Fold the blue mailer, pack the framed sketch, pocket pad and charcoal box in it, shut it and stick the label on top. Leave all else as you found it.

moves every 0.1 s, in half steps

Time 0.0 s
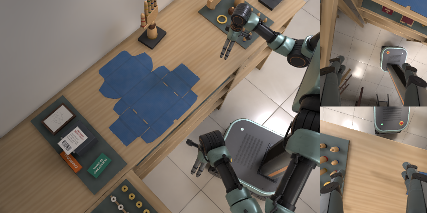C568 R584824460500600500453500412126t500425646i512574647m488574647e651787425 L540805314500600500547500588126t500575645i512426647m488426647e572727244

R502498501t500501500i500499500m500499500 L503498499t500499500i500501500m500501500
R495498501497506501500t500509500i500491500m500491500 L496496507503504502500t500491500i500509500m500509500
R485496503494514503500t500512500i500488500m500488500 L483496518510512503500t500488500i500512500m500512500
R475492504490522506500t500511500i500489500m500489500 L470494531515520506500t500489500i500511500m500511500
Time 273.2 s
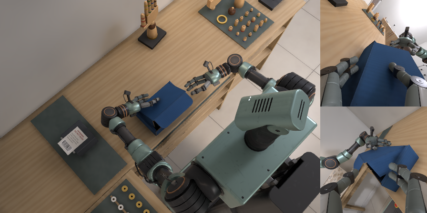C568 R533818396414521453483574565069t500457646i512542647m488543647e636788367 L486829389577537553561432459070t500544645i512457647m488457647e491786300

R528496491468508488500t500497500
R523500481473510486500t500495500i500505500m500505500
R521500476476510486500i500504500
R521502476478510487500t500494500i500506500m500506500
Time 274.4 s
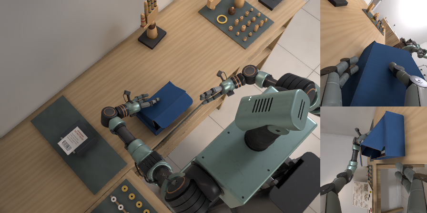C568 R547820386411524462518596520100t500441646i512558647m488558647e656777360 L486829389577537553561432459070t500544646i512457647m488457647e491786300

R504504477476510490500
R484506465475510492500i500502500m500502500
R458504450481510493500t500499500
R438502440488508497500
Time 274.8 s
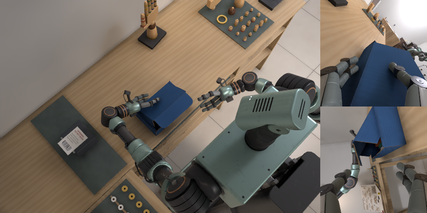C568 R545822380410524464524597503104t500439645i512560647m488561647e654780351 L486829389577537553561432459070t500544645i512457647m488457647e491786300

R432502439492504498500
R429502439496502500500t500504500i500499500m500499500
R430504445501500503500t500508501i500496501m500496501
R432508450503500506500t500501500i500499500m500500499
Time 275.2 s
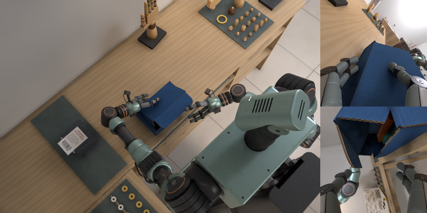C568 R528823366408522466524597497101t500442645i512560647m488560647e637789332 L486829389577537553561432459070t500544645i512457647m488457647e491786300

R434512459502498508500t500506501i500495501m500495501
R448510469503496506500t500514501i500489501m500489501
R474504485t500499500i500499500m500498500
Rt500499500i500499500m500498500
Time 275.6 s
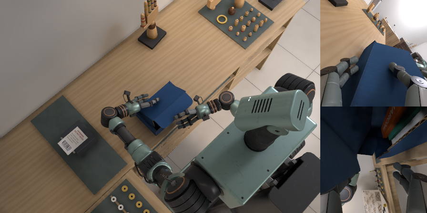C568 R517825359408518466520598499085t500450647i512553648m488553648e623792323 L485829389577537553561432459070t500544645i512457647m488457647e491786300

Rt500491499i500504499m500504499 Lt500499501
Rt500496499
Ri500502499
R503498499t500496499i500504499m500504499
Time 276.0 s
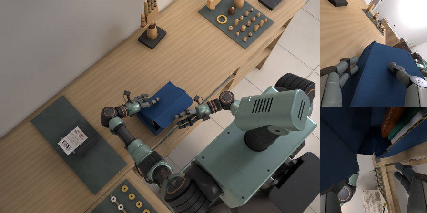C568 R517825360408519465520598500096t500443646i512556647m488556647e623792324 L485829389577537553561432459070t500544646i512457647m488457647e491786300

R509496505500506500500t500495500i500505500m500505500
R513494513500510500500t500497500i500503500m500503500
R512496512504508500500m500502500
R506502510509506501500t500502500i500498500m500498500 Lt500499499
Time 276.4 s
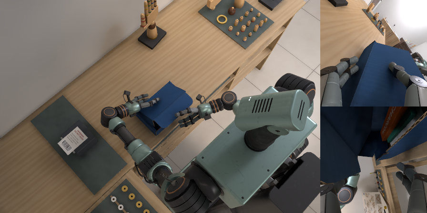C568 R519824361407519470520598499104t500439645i512560647m488560647e626791323 L485829389577537553561432459070t500544646i512457647m488457647e491786300

R498510508512502503500t500502500
R494516506513498505500t500505500i500497500m500496500
R494512503511496504500t500501500i500499500m500499500
R497508501508496502500t500505501i500496501m500496501
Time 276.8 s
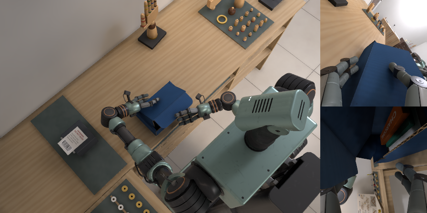C568 R518827363406519471517598508099t500442645i512558647m488557647e625792325 L486829389577537553561432459070t500544645i512457647m488457647e491786300

R497506501506498501500t500513501i500490501m500490501
R499504502504498500500t500516501i500489501m500489501
R498504503t500520500i500486500m500486500
R498504503503498499500t500514500i500491500m500491500
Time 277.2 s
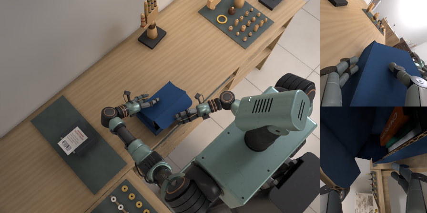C568 R518828364406519470517598512075t500454646i512547648m488546648e624793326 L486829389577537553561432459069t500544645i512457647m488457647e491786300

R496504502t500511499i500493500m500493500 Lt500501500
R495506504t500505500i500498501m500498501
R494506506501500498500t500503499i500492498m500492498
R493504508t500495499i500501499m500502499
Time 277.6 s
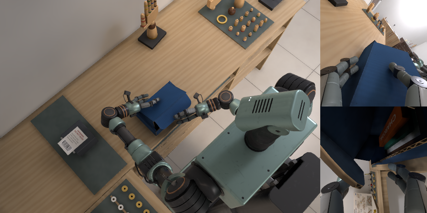C568 R516829365407520470517598513062t500461646i512540648m488539648e623793327 L486829389576537553561432459070t500544645i512457647m488457647e491786300

R493504508500500496500t500494499m500503499 L498498499
R491504507499502495500t500497499i500502500m500503500
R491502507493504491500
R490502508488506488500t500499500i500499500
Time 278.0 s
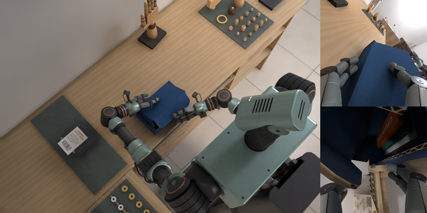C568 R515831366407523470521597511067t500456645i512540647m488541647e621794328 L485829389576537553561432459071t500544645i512457647m488456647e490786300

R487500511482508483500t500506500i500496500m500495500 Lm500502500
R485500514478510478500 Lt500500501m500503500
R486496515476508474500t500507500m500495500
R491494515480504474500t500508500i500497500 L505502496499500502500
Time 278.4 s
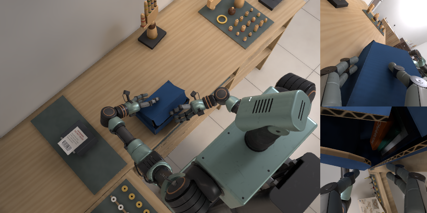C568 R513831368410533471536593496059t500460645i512537647m488537647e618795329 L485829389576537553561432459070t500543646i512457647m488454647e490786300

R496494511489504484500t500508500i500497500m500497500 Lm500505500
R499496506495502492500t500503500i500498500m500499500 Lm500506500
Rt500499500i500499500m500501500 L506500494498500499500t500502500
Rt500497500i500501500m500503500 Lm500507500
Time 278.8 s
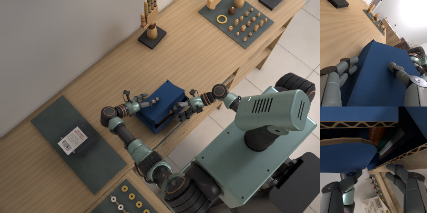C568 R513831370413538470543590491053t500465645i512536647m488535647e617795330 L485829389576538553562433459070t500543646i512457647m488454647e491786300

Ri500502500
Rt500496501m500503500 Lm500508500
R500504500499500497500i500502500 L507504492503502502500
R503508499500500493500 L509506489506504506500t500502499m500509499
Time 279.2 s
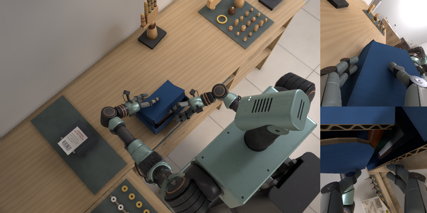C568 R513831370413539469543590491058t500463645i512538647m488538647e617795330 L485829389576538553562434458071t500544646i512457647m488455647e491787299

R503510499500498493500t500497500m500501500 L509508489508506510500m500509499
R501510498501498494500i500501500m500501500 L509508489507506511500
R503510499t500497500 L508508491509506512500
R504508498502500497500t500496500i500501500m500501500 L506510490510506511500t500499500
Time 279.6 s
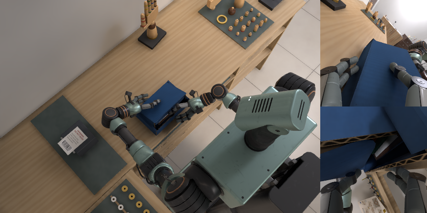C568 R514834369415543468547588492058t500463645i512538647m488539647e616796330 L486830388575540553565441453071t500546645i512457647m488459646e492788298

Rt500495500i500501500 L506508490505506508500m500505500
Rt500494500
Lt500498501m500503501
Rt500493501 Lt500498501m500502501
R500494500t500494501i500499500m500499500 L504508493t500497501
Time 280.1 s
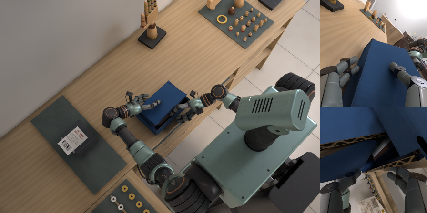C568 R514836369416544468548587493059t500463645i512539647m488539647e616796330 L486830388574541553566444450070t500546646i512457647m488460647e493788298

R507494492 L504510493504504505500t500497500m500502500
R515494486498500499500 L505514491508504510500m500501500
R517492482499500497500i500499500m500499500 L505518491509504512500t500496500
R518492481t500498500 L502518492509506512500m500499500
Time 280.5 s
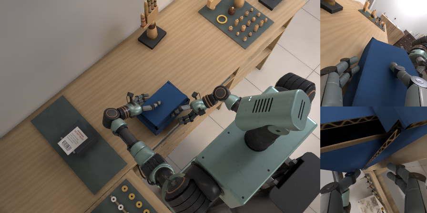C568 R517835367417545468549587493061t500460646i512538647m488538647e619795328 L486832388574542553568449447070t500546646i512457647m488460647e493788298

R519492479t500504500i500497500m500497500 L501516491510506511500
R522494478t500511498i500494499m500494499 L500514493510506511500t500496500
R522492478t500503500i500498500m500498500 L500514493508504510500m500499500
R522492478 L499512495508504510500t500496499m500498500
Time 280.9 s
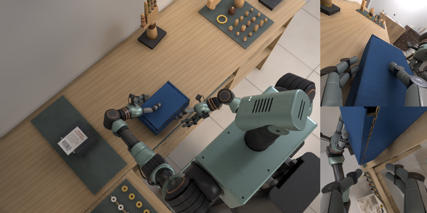C568 R521834363417545468550587493051t500466645i512534646m488534646e623792324 L486834387573543554569457441070t500545646i512457647m488459647e494788297

R514494485 L497510494505502508500
hold
hold
L499504495
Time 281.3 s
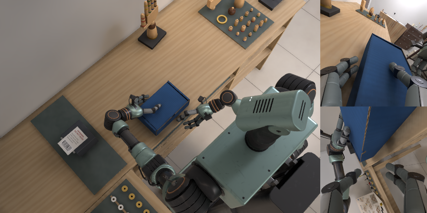C568 R523833361417545468549587493055t500463646i512535647m488535647e625791322 L486835387572543554569460440070t500545645i512457647m488457647e494789297

hold
hold
Lt500496500
R517492507 L492496493502502504500
